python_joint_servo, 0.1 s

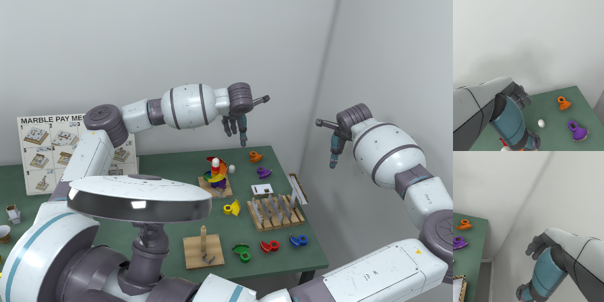R joints 151 51 -108 90 -98 63 -139, 888 -308 230, -1 0 -100, 100 0 -1, 73, tips 22 11 153, 34 105 154, 9 105 155. L joints 132 27 -82 90 62 -104 109, 872 66 211, 6 -18 -98, -64 -76 10, 71, tips 22 -12 153, 33 -104 155, 9 -104 154. Torso joints 273. Base. Camera -194 -293 979, 75 28 -60, 38 -92 5
right.servo_j([2.642, 0.897, -1.881, 1.572, -1.709, 1.105, -2.418])
right.gripper.move(0.073)
right.move_thumb(0.022, 0.011, 0.153)
right.move_index(0.034, 0.105, 0.154)
right.move_middle(0.009, 0.105, 0.155)
left.servo_j([2.312, 0.480, -1.431, 1.562, 1.083, -1.809, 1.900])
left.gripper.move(0.071)
left.move_thumb(0.022, -0.012, 0.153)
left.move_index(0.033, -0.104, 0.155)
left.move_middle(0.009, -0.104, 0.154)
torso.move(0.273)
base.move(0.000, 0.000, 0.000)

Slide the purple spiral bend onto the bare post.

right.servo_j([2.639, 0.897, -1.883, 1.573, -1.711, 1.102, -2.415])
right.move_thumb(0.021, 0.011, 0.153)
left.servo_j([2.260, 0.396, -1.461, 1.486, 1.038, -1.777, 2.001])
torso.move(0.276)
